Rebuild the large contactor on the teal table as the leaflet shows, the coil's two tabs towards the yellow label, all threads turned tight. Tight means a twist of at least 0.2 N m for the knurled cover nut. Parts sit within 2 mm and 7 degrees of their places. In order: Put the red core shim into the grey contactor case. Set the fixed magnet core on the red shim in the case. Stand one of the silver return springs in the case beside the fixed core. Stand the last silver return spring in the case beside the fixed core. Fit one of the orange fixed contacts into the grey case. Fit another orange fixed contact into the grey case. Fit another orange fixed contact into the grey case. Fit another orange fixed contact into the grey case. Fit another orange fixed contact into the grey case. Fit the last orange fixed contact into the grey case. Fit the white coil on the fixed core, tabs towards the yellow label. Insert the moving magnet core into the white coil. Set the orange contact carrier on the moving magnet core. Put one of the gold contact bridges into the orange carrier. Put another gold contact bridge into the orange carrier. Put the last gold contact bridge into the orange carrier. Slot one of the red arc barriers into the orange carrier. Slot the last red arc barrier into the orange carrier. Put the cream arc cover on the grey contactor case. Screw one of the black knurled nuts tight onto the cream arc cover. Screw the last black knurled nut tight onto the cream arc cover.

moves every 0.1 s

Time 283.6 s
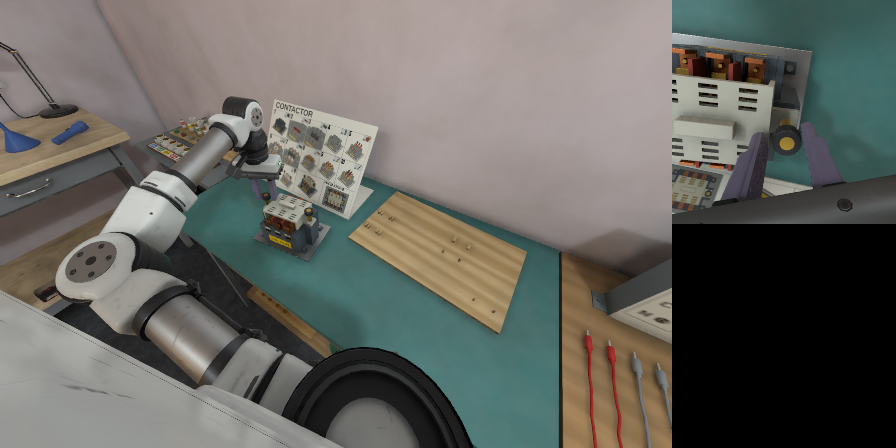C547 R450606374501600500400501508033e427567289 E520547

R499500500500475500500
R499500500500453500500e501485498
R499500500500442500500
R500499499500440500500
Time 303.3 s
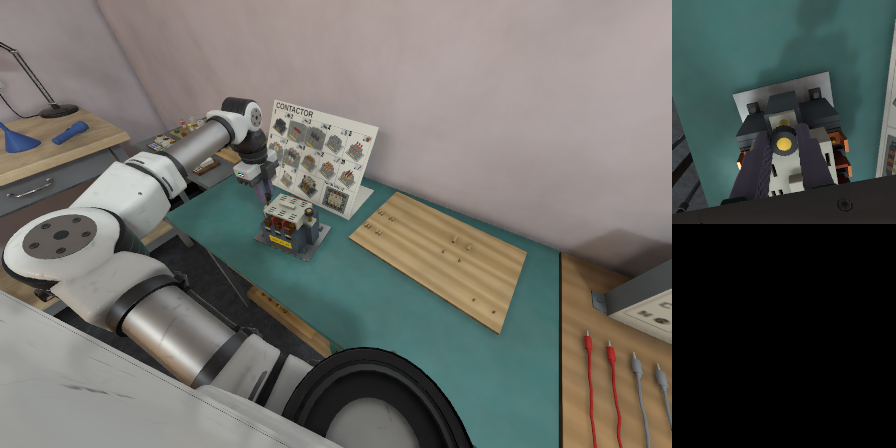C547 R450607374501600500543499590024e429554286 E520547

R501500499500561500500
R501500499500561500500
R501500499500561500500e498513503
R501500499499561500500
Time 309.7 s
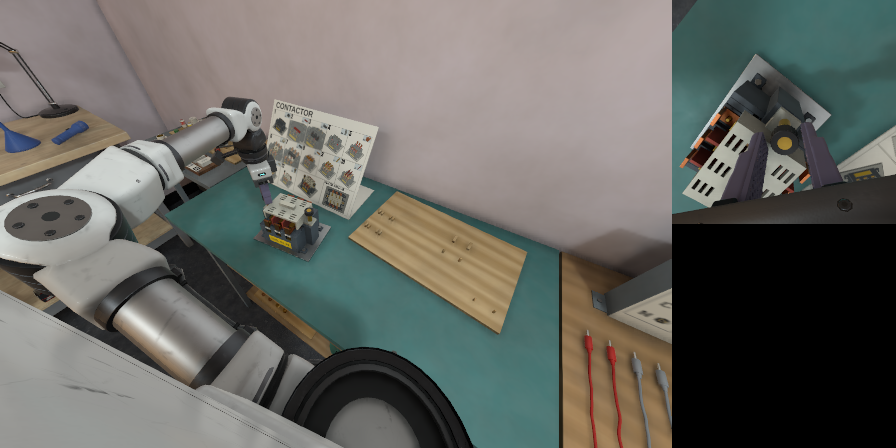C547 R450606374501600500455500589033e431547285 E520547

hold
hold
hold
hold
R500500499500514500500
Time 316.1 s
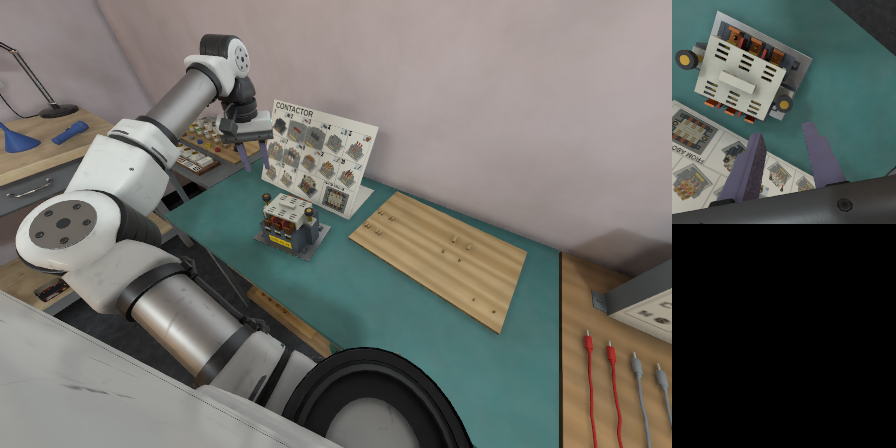C547 R450581374501600500403501477036e432551290 E520547

done
